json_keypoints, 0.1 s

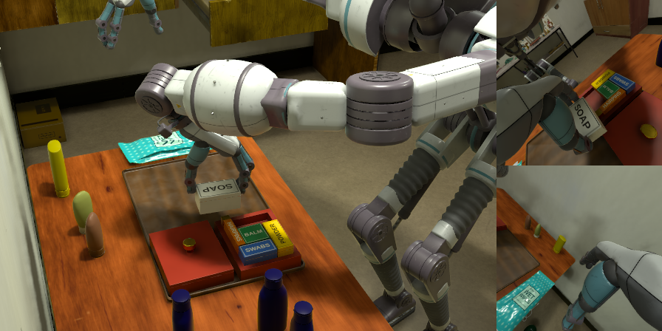R 631 -542 291, 0 0 -100, 100 0 0, 119, tips 21 -14 152, 30 130 154, 6 130 155. L 707 -74 119, 6 -2 -100, 88 -48 6, 86, tips 21 -5 153, 30 -112 155, 5 -110 155. Base. Camera 1374 920 972, -50 -66 -56, -80 61 0
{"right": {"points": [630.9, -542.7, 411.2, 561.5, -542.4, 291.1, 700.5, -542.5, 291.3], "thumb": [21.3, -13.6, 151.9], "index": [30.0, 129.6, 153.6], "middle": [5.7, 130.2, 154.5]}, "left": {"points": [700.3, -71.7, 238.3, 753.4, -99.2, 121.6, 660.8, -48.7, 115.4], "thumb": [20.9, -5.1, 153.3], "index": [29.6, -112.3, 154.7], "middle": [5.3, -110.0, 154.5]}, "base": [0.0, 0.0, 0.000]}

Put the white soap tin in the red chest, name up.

{"right": {"points": [631.2, -542.6, 411.6, 561.7, -542.6, 291.6, 700.7, -542.7, 291.6]}, "left": {"points": [672.1, -31.2, 235.7, 718.6, -53.6, 118.2, 636.7, -13.9, 113.6], "thumb": [22.5, -31.2, 152.1], "index": [29.9, -95.1, 154.6], "middle": [5.5, -101.7, 153.6]}, "base": [0.0, -0.1, 0.000]}
